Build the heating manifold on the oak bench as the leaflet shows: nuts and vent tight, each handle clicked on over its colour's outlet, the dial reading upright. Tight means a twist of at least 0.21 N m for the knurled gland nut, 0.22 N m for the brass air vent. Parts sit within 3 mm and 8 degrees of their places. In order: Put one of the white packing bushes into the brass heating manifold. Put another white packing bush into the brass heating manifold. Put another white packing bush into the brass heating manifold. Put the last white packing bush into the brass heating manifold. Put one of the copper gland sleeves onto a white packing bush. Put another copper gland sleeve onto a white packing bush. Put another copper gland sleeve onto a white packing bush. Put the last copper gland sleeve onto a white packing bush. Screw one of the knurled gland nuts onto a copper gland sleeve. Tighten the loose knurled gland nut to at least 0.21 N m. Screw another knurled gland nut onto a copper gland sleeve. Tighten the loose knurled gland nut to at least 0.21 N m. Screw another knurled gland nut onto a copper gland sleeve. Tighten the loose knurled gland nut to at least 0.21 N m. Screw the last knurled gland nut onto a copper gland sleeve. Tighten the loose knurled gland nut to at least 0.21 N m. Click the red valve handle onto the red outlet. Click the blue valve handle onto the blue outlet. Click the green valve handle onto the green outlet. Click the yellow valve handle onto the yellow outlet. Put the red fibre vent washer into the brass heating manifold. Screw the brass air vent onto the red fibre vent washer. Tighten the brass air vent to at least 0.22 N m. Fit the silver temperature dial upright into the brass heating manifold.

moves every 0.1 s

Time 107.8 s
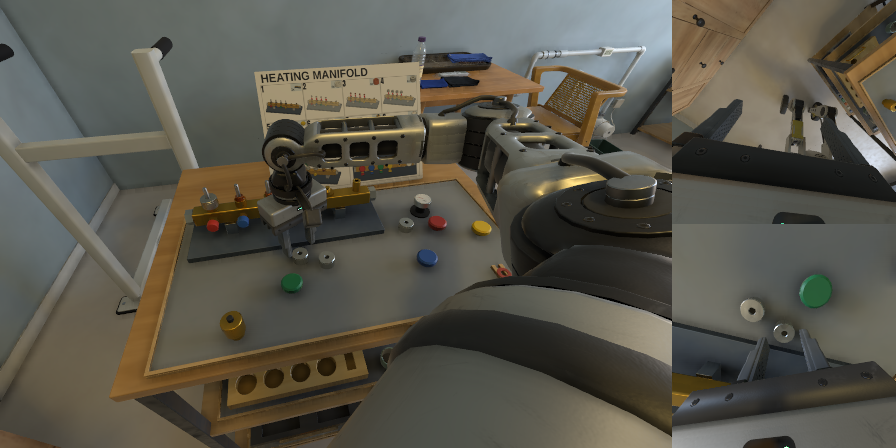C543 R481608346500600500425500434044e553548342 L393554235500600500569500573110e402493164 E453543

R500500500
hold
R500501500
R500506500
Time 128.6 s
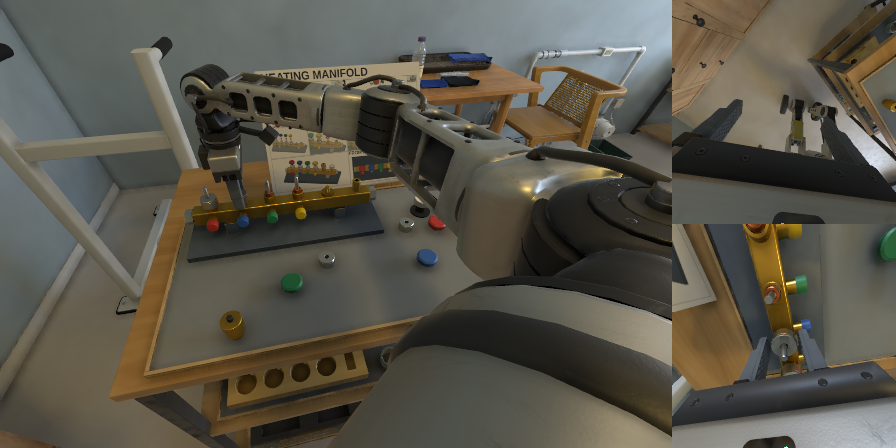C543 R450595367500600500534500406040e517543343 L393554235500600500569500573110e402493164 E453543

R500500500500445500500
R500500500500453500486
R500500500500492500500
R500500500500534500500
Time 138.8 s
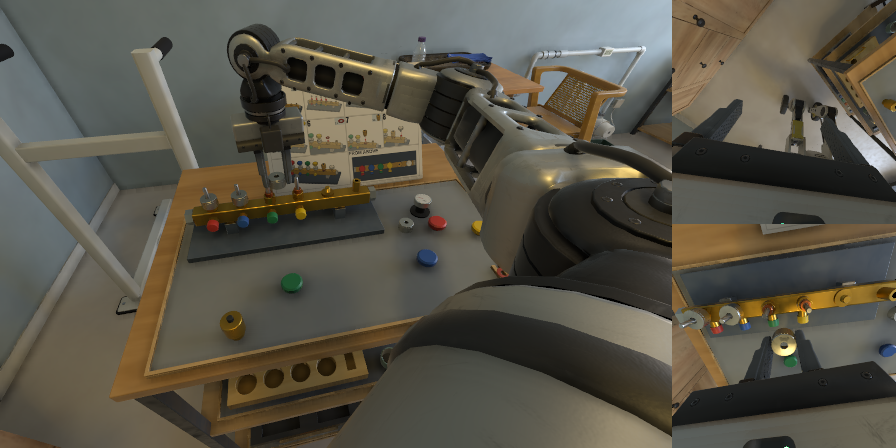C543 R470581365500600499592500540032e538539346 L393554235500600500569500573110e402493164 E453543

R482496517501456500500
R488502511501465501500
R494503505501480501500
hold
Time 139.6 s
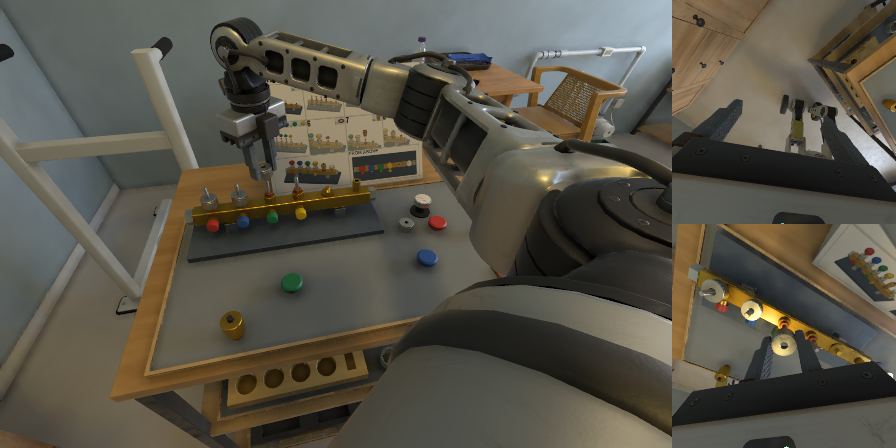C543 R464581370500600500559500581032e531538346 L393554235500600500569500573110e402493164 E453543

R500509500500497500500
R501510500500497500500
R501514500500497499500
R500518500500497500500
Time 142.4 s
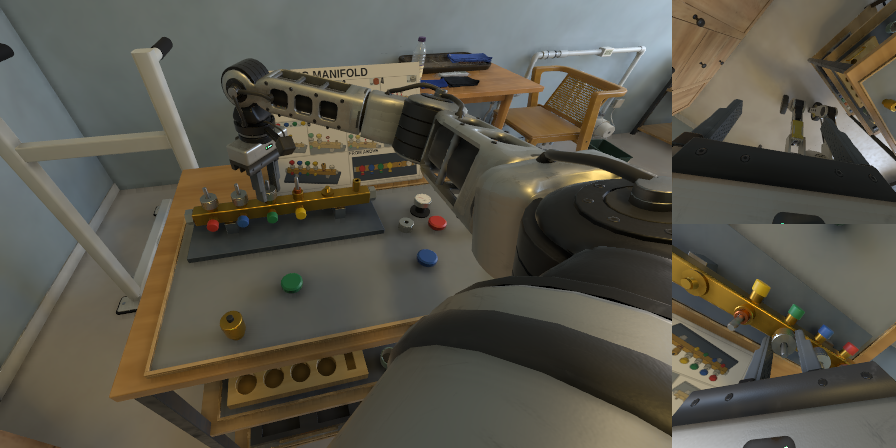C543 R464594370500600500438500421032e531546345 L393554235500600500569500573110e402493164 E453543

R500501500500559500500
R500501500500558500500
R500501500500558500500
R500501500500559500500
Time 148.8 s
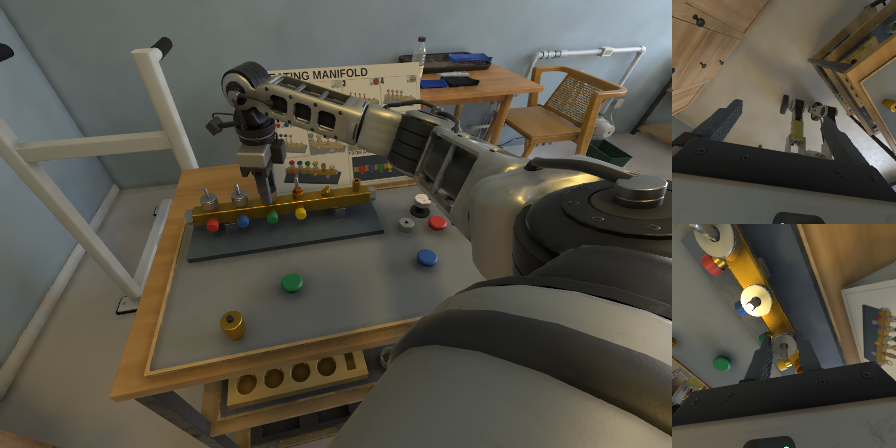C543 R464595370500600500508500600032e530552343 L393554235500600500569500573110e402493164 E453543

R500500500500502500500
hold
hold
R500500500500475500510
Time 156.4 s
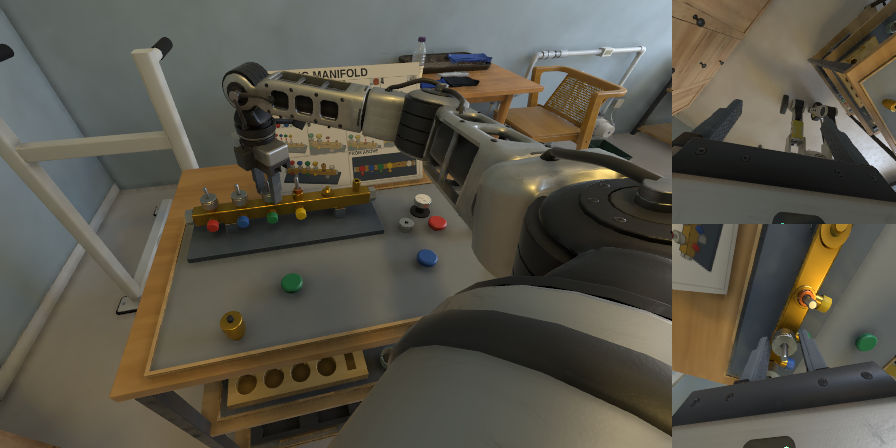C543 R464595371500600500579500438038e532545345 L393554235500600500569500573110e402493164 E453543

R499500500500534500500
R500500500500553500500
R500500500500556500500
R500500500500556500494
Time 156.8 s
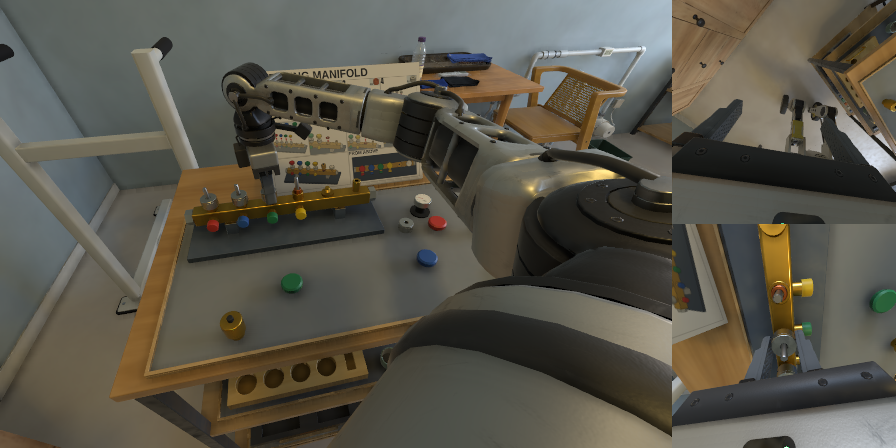C543 R464596370500600500524500403031e531546345 L393554235500600500569500573110e402493164 E453543

R500500500500556500500
R499500500500556500500
R499500500500556500500
R500500500500556500500
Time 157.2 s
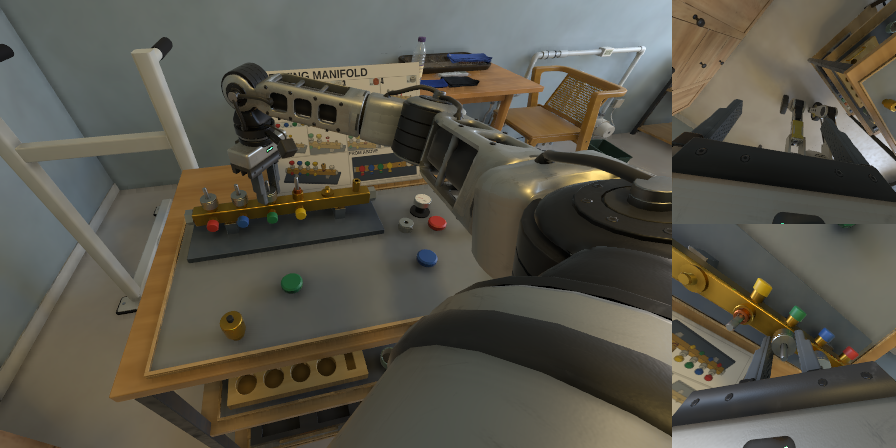C543 R464596370500600500443500418031e531547344 L393554235500600500569500573110e402493164 E453543

R500500500500557500500
R500500500500557500500
R500500500500556500500
R500500500500556500500
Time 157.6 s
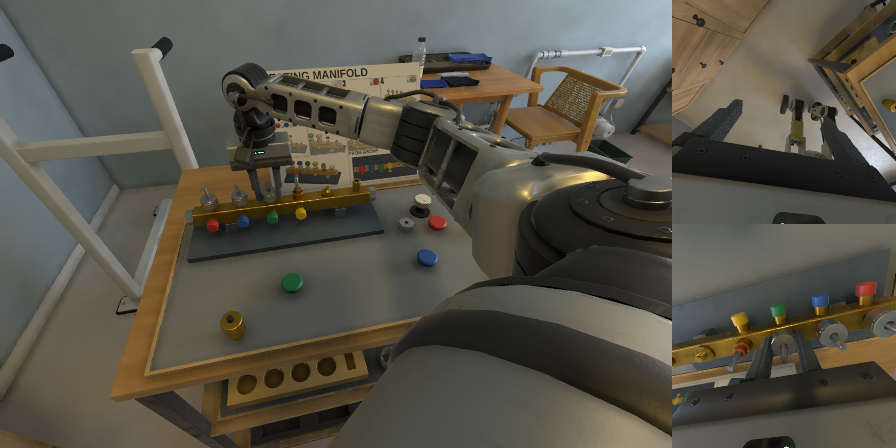C543 R464596370500600500400500490031e531549344 L393554235500600500569500573110e402493164 E453543

R500500500500556500500
R500500500500556500500
R500500500500553500500
R500500500500541500500
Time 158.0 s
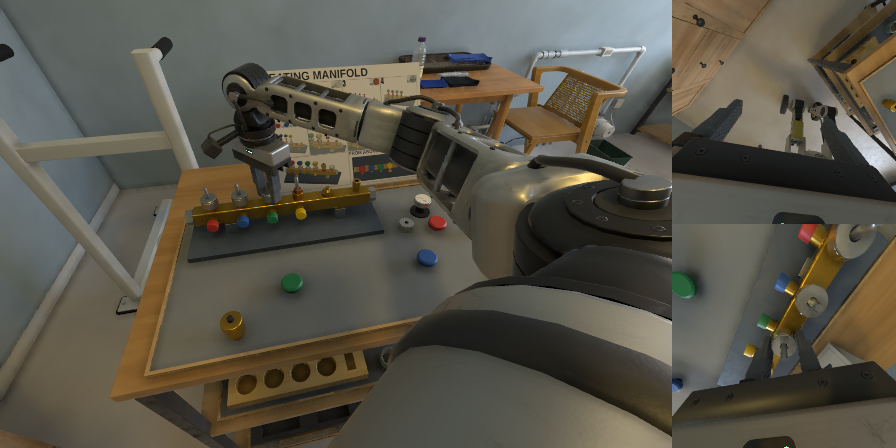C543 R464596370500600500426500567031e531550344 L393554235500600500569500573110e402493164 E453543

R500500500500527500500
R500500500500514500500
hold
hold
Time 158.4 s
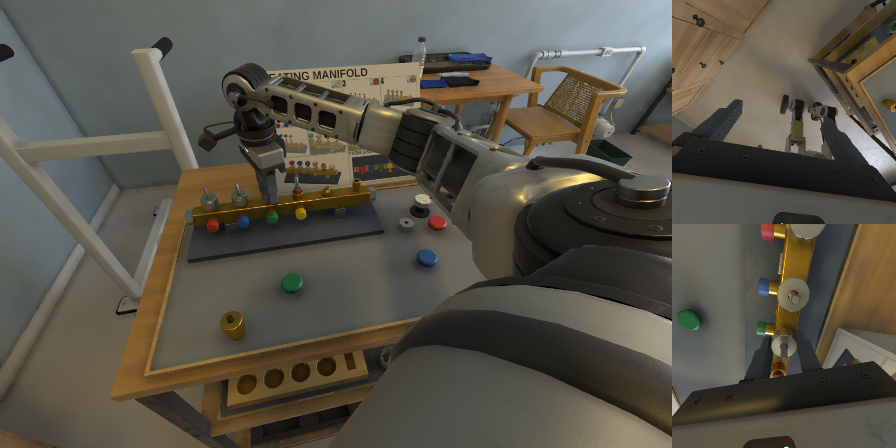C543 R464596370500600500445500583032e531551344 L393554235500600500569500573110e402493164 E453543

R500500500500513500500
R500500500500523500500
R500500500500516500500
R500500500500506500500
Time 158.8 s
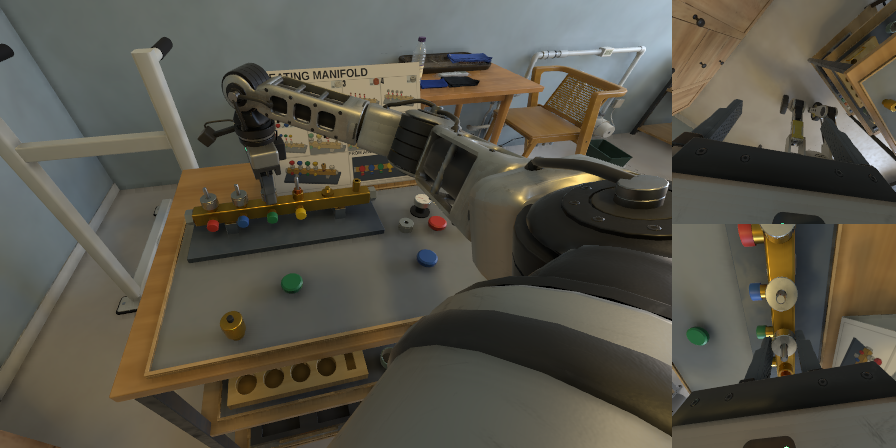C543 R464596370500600500463500593031e530551343 L393554235500600500569500573110e402493164 E453543

hold
hold
R500500500500501500513
hold
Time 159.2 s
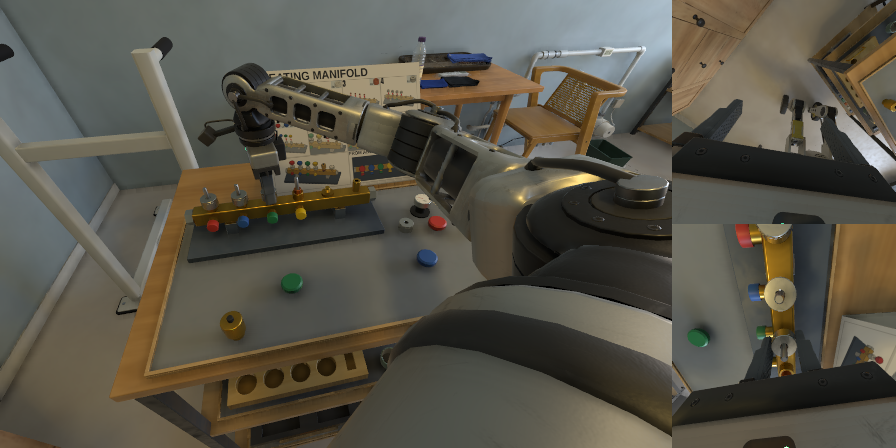C543 R464596370500600500464500593031e530551343 L393554235500600500569500573110e402493164 E453543

hold
hold
hold
hold
R500488500
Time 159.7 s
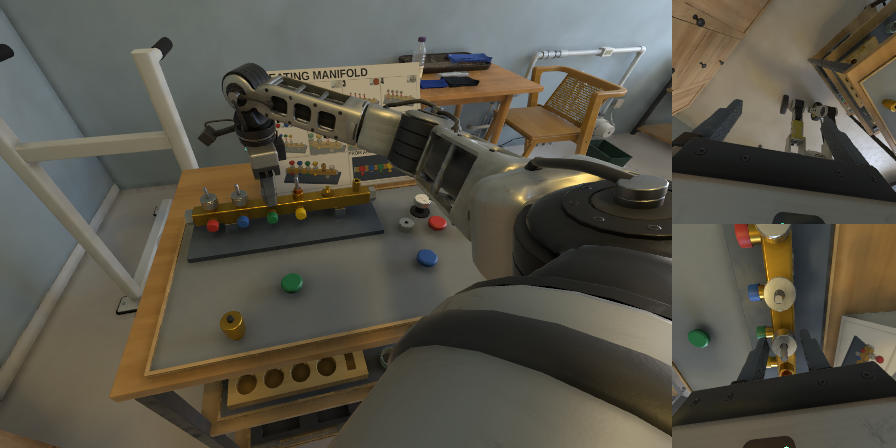C543 R464595370500600500465500594044e530551343 L393554235500600500569500573110e402493164 E453543

R501476500500498500500
R503468500500484500500
R507466500500469500500
R524467500500460500500e523480504
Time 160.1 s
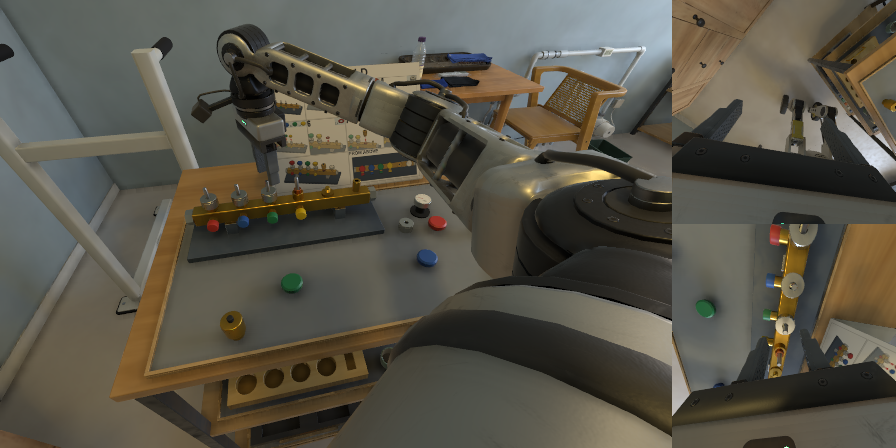C543 R467581370500600500437500577044e531546345 L393554235500600500569500573110e402493164 E453543

R542473499500456500500e542477503
R554487498500455500500
R559502498500455500500
R559513498499455499500
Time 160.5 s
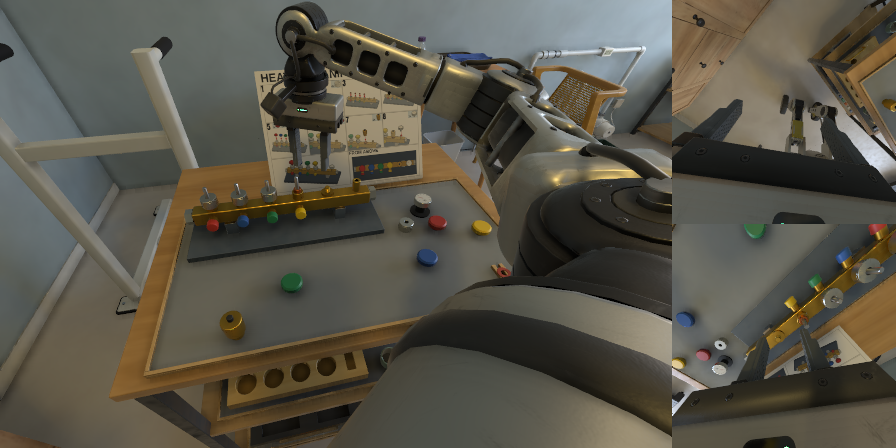C543 R491577370499600501402499520044e553539344 L393554235500600500569500573110e402493164 E453543

R558519498499455499500
R556522498500455500500
R555525499500455500500
R554528499500455500500
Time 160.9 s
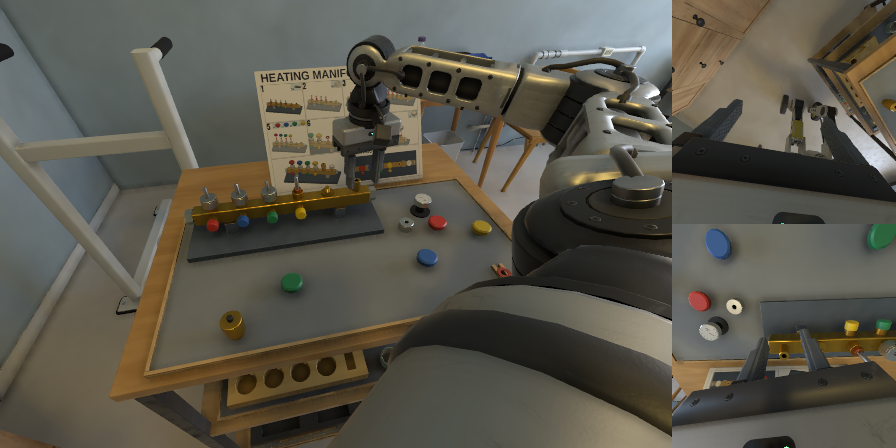C543 R516588369500600500412500453044e576536334 L393554235500600500569500573110e402493164 E453543

R552531498500454500500
R549534498500454500500
R544536499500456500500
R531532500500462500500
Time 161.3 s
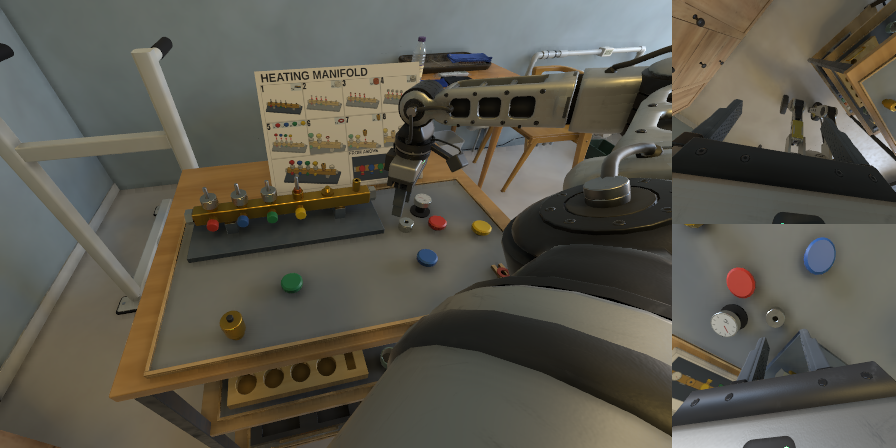C543 R536603368500600500460500408044e589529324 L393554235500600500569500573110e402493164 E453543

R518525500500470500500
R508513500500482499500
hold
R500500500
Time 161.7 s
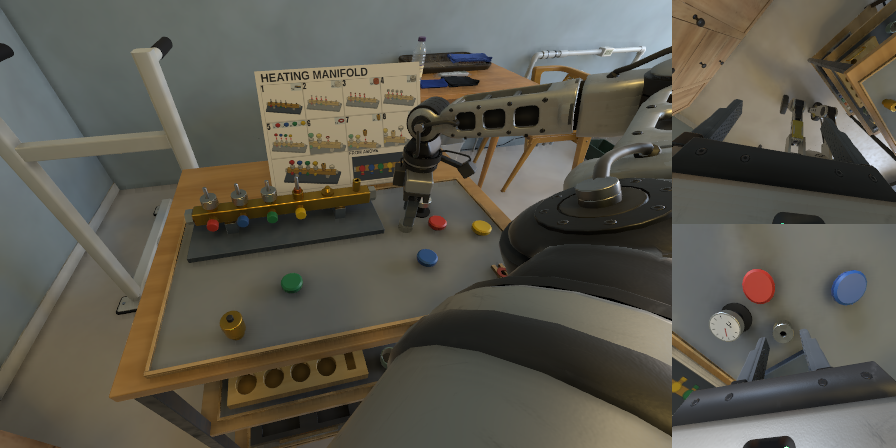C543 R539608368500600500481500402044e589528323 L393554235500600500569500573110e402493164 E453543

hold
R500501500
R500506500
R501513501
R501518501
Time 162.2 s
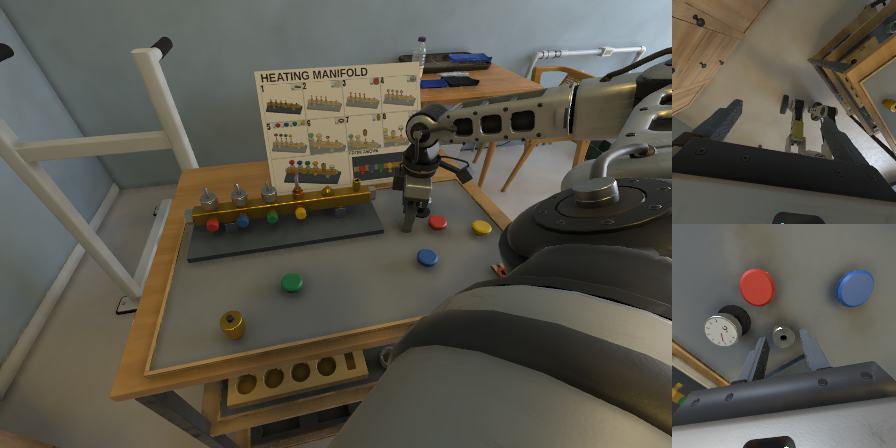C543 R540612369500600500481500402044e589529323 L393554235500600500569500573110e402493164 E453543

R500518501
R499512500
hold
hold
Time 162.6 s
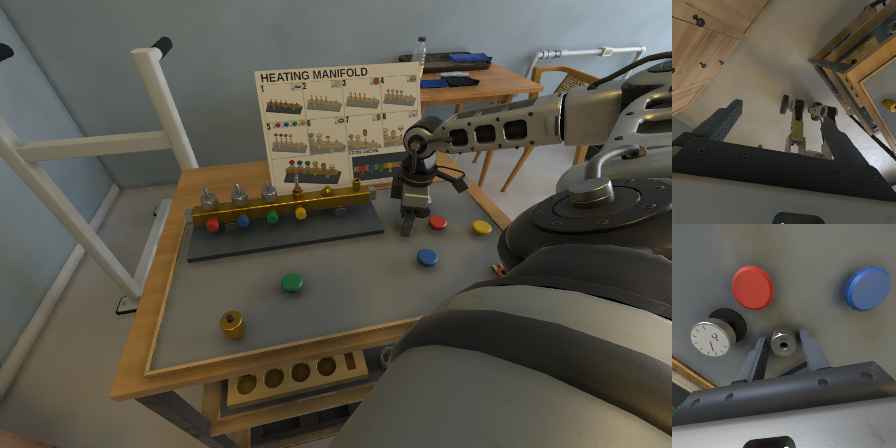C543 R539616369501600500481500402044e588531325 L393554235500600500569500573110e402493164 E453543

R500500500500500501483
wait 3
R500501500500500500495
hold
hold
R498487500500481500500
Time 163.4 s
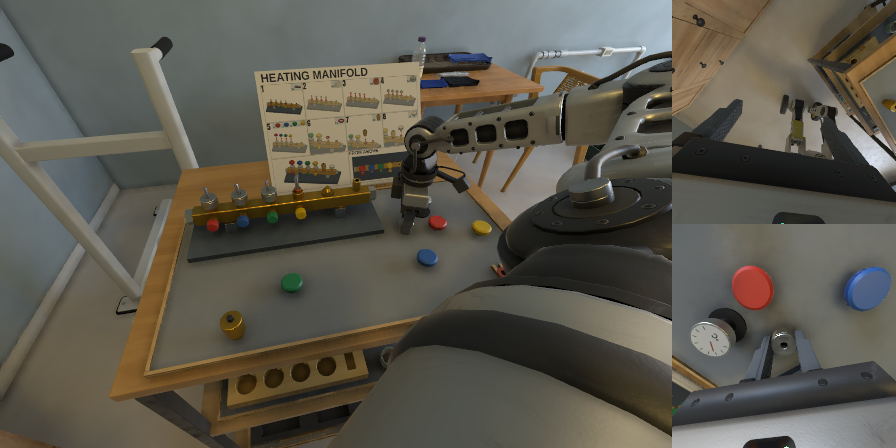C543 R539616369500600500481500402031e588530325 L393554235500600500569500573110e402493164 E453543

R494472500500461500500
R485459501500452500500
R474453502500449500500
R463456503500447500500
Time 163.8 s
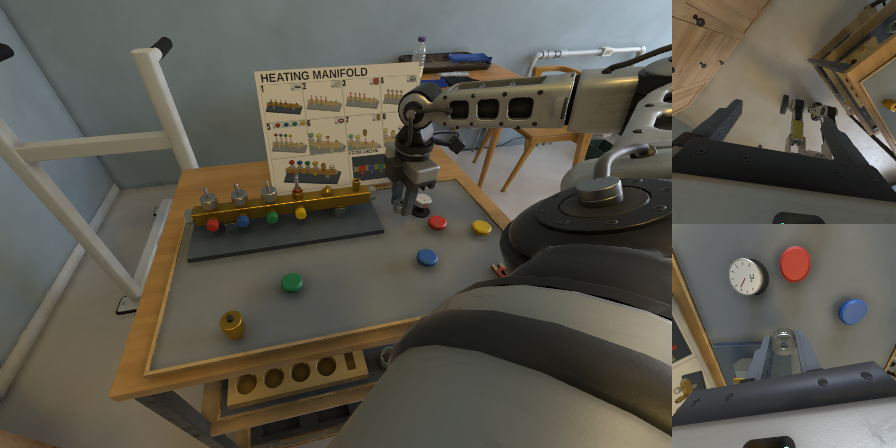C543 R533600369499600500547500412031e588530325 L393554235500600500569500573110e402493164 E453543

R456462504500447499500
R451468505500447500500
R447473505500447500500e459515528
R445479504500447500500e454511526
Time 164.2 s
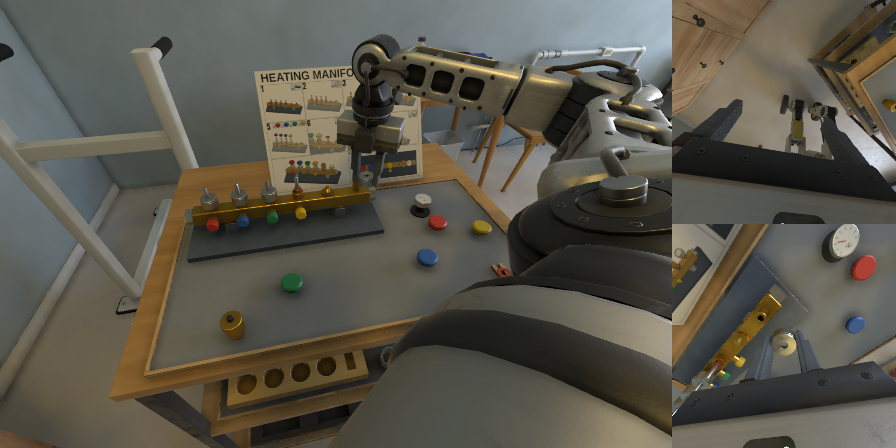C543 R511585371500600500597500474031e574537335 L393554235500600500569500573110e402493164 E453543

R444482504500447500500e450509523
R443488504500447500500e447509519
R444492505501449500500
R456500504501455500500
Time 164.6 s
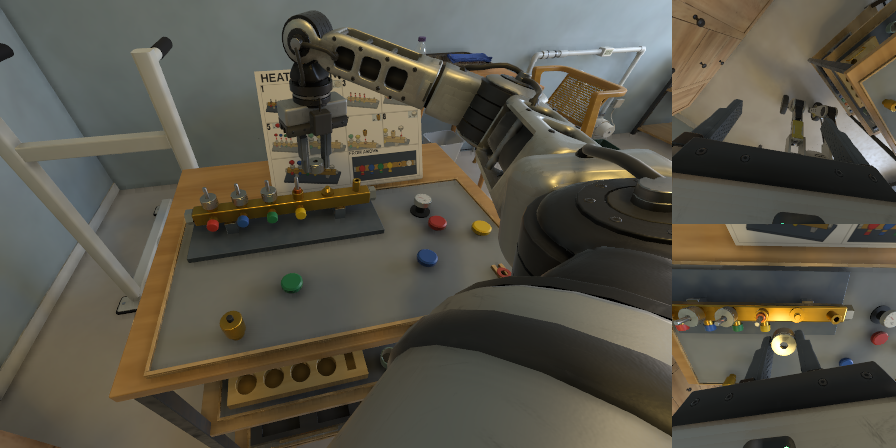C543 R487579373500600500586500552031e550541344 L393554235500600500569500573110e402493164 E453543

R472505502500464501500
R487505501500480501500
hold
hold
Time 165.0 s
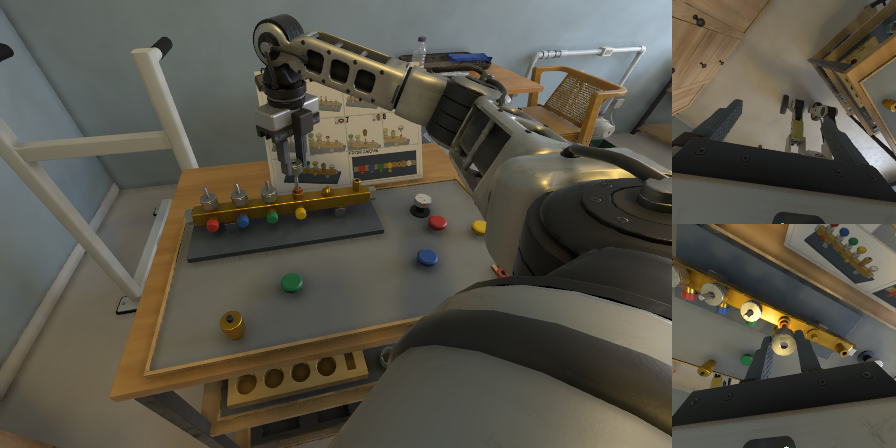C543 R479580373500600500563500577031e543541345 L393554235500600500569500573110e402493164 E453543

R500500500500500500500
R500500500
hold
R501503500500499500500
R501507500500498500500
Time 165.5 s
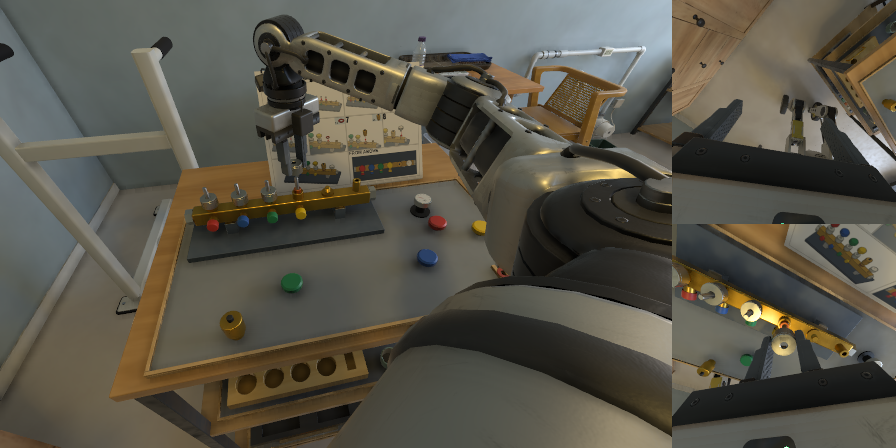C543 R479581373500600500563500578031e543542345 L393554235500600500569500573110e402493164 E453543

R500510500500497500500
R500511500500497500500
R500514500500498500500
R500518500500498500500
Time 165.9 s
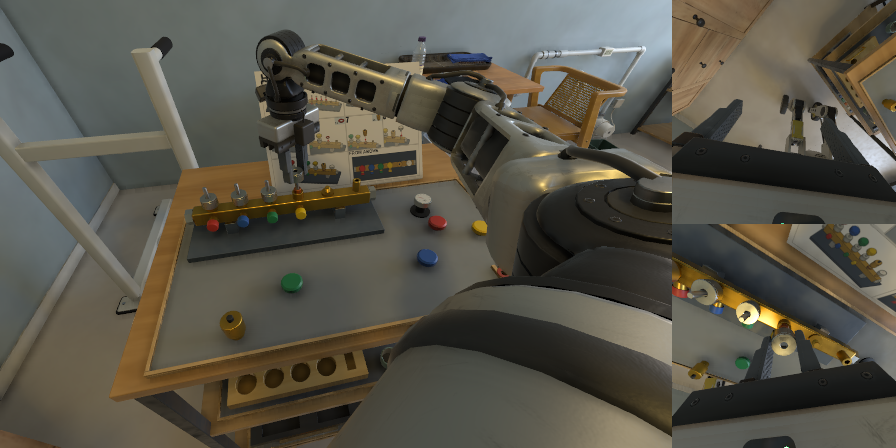C543 R479586373500600500560500580031e544543345 L393554235500600500569500573110e402493164 E453543

R500520500500497500500
R500519500500497500500
R500512500500498500500
R500505500500498501500
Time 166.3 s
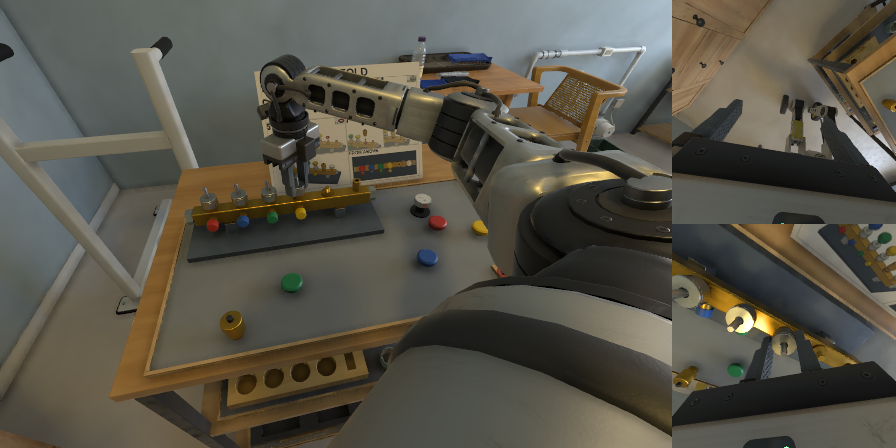C543 R479594373500600500557500582031e544546344 L393554235500600500569500573110e402493164 E453543

R500501500500498501504
R500501500500499500500
hold
hold
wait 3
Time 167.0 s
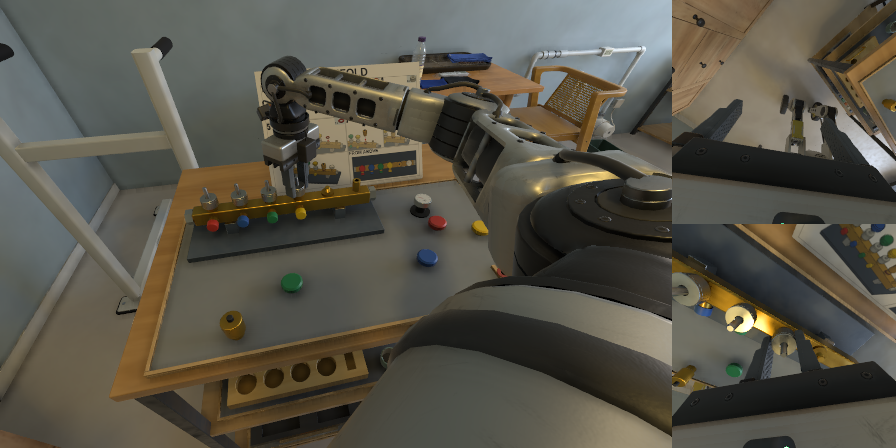C543 R479594373500600500555500583031e545546344 L393554235500600500569500573110e402493164 E453543

R500501500500525500500
R500500500500550500500
R500500500500558500500
R500500500500558500500
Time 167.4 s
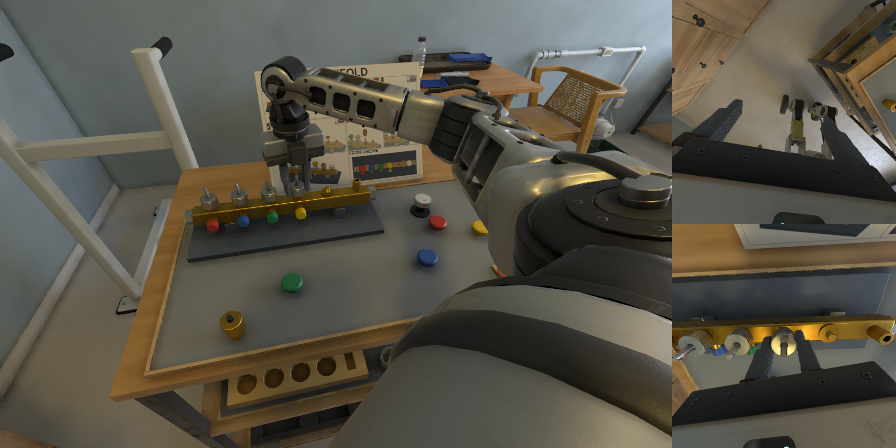C543 R479594373500600500596500528031e545547344 L393554235500600500569500573110e402493164 E453543

R500500500500558500500
R500500500500559500500
R500500500500559500500
R500500500500558500500
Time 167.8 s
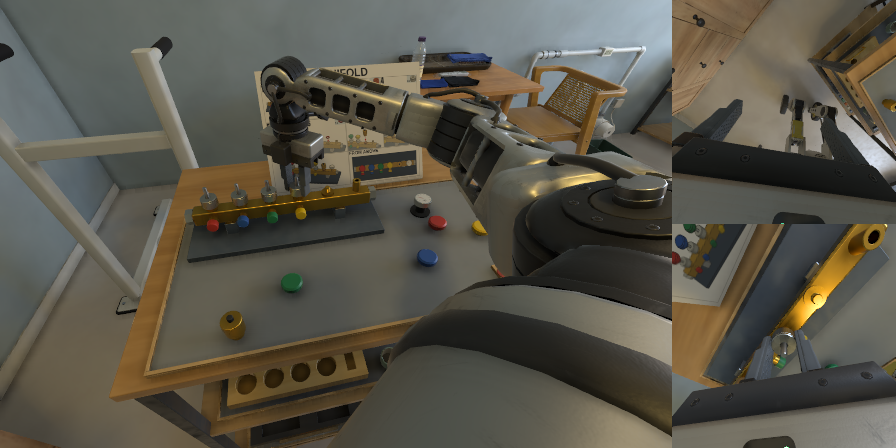C543 R479594373500600500582500442031e544548344 L393554235500600500569500573110e402493164 E453543

R500500500500558500500
R500500500500559500500
R500500500500559500500
R500500500500559500500
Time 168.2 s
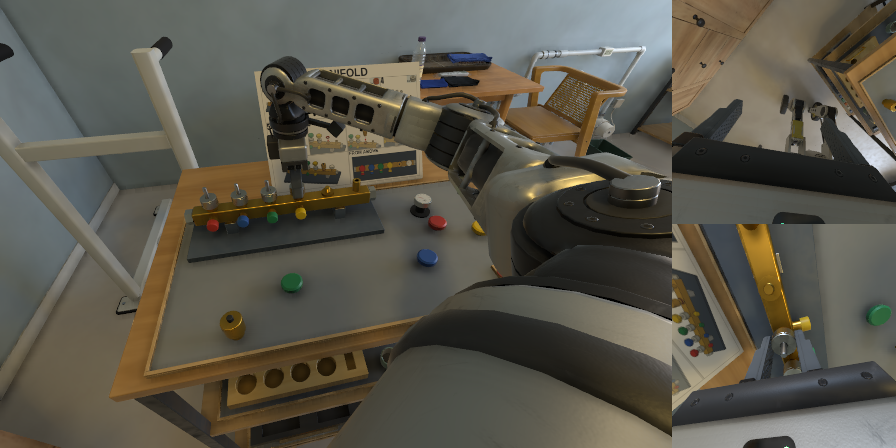C543 R479594373500600500506500400031e544549344 L393554235500600500569500573110e402493164 E453543

R500500500500559500500
R500500500500558500500
R500500500500558500500
R500500500500559500500
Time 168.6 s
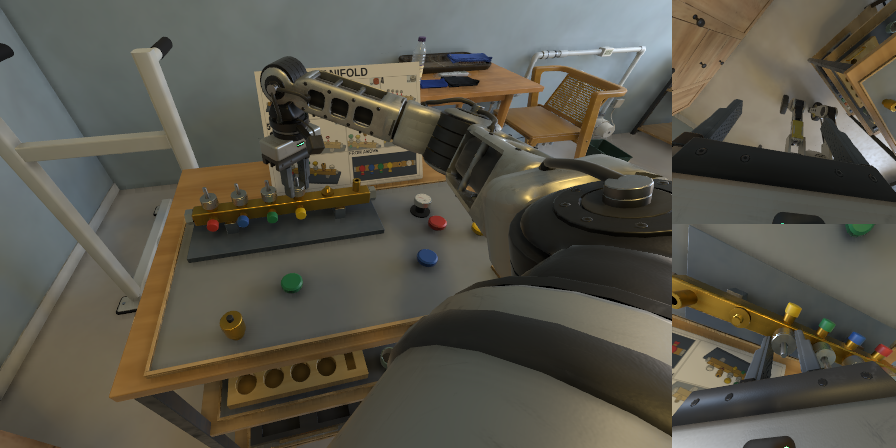C543 R479594374500600500426500433031e543551343 L393554235500600500569500573110e402493164 E453543

R500500500500559500500
R500500500500559500500
R500500500500559500500
R500500500500558500500
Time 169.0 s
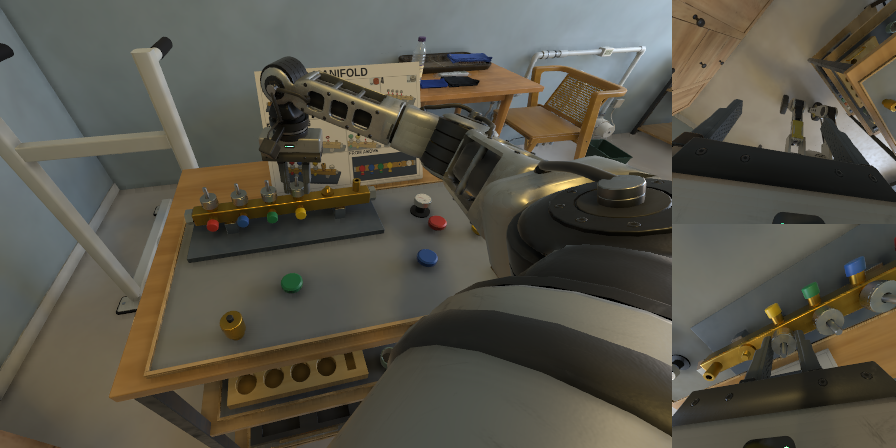C543 R479594374500600500401500516031e543553343 L393554235500600500569500573110e402493164 E453543

R500500500500558500500
R500500500500559500500
R500500500500559500500
R500500500500558500500
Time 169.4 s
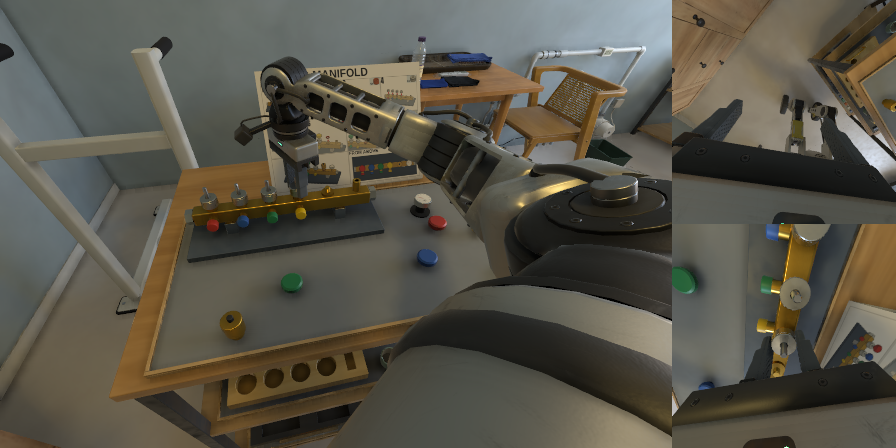C543 R479594374500600500451500587031e542555342 L393554235500600500569500573110e402493164 E453543

R500500500500558500500
R500500500500555500500
R500500500500534500500
R500500500500512500500
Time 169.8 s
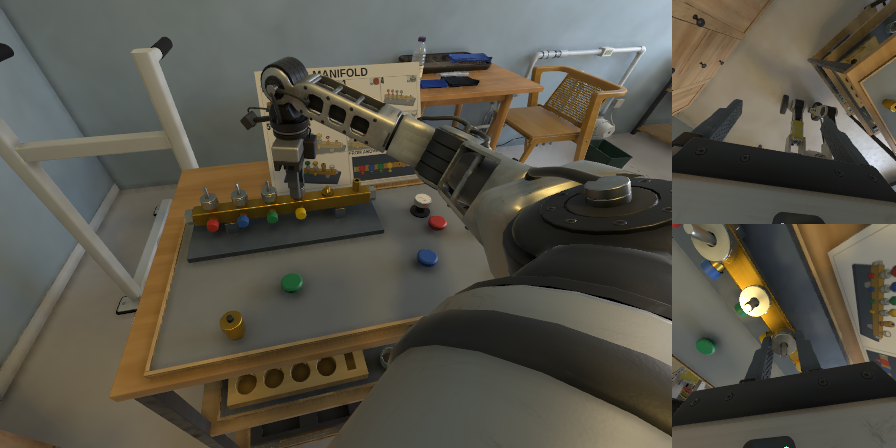C543 R479594373500600500512500599031e541557342 L393554235500600500569500573110e402493164 E453543

hold
hold
R500501500500475500510
R500501500500451500500
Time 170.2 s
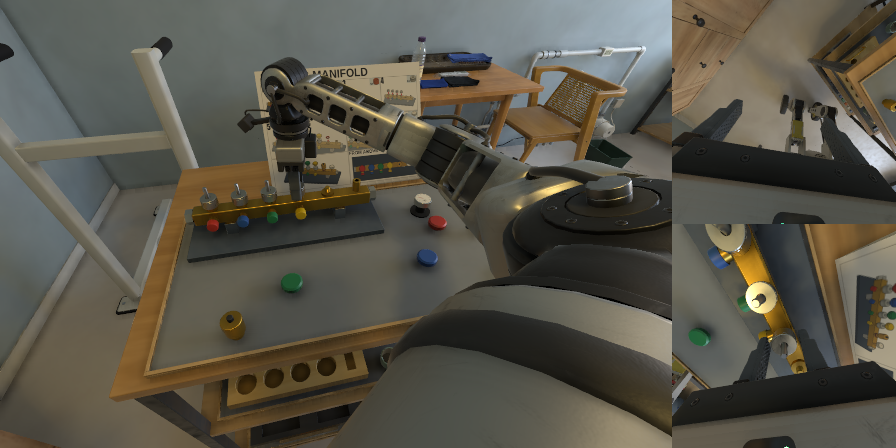C543 R479594373500600500487500599041e542556342 L393554235500600500569500573110e402493164 E453543

R500501500500443500500
R500500500500442500500
R500499500500442500500
R500500500500442500500
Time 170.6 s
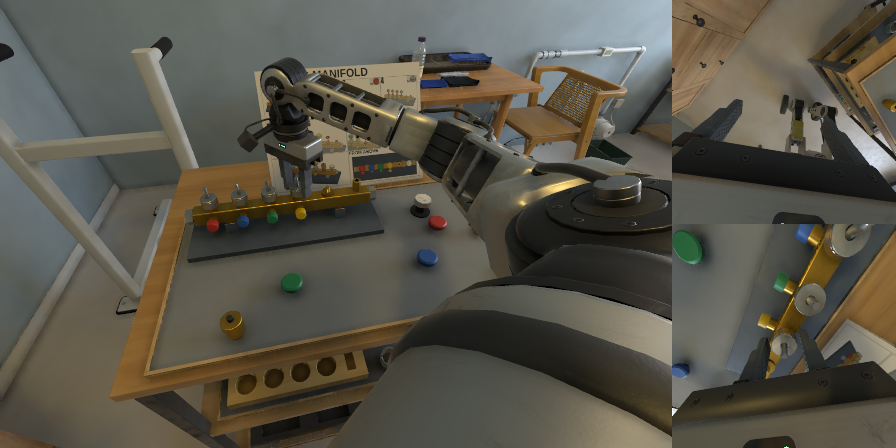C543 R479594373500600500415500553041e542554343 L393554235500600500569500573110e402493164 E453543

R500500500500442501500
R500500500500442501500
R500500500500442500500
R500500500500442500500
